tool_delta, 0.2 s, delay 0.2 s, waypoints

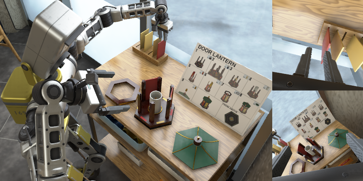R -63 586 532, 75 48 45, 39 24 -89, 110. L 137 918 1233, 12 99 10, -74 2 67, 24. Base. Camera 1133, -1 74 67, 100 1 0

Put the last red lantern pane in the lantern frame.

R501500500 L479525523495503505500 B500500500
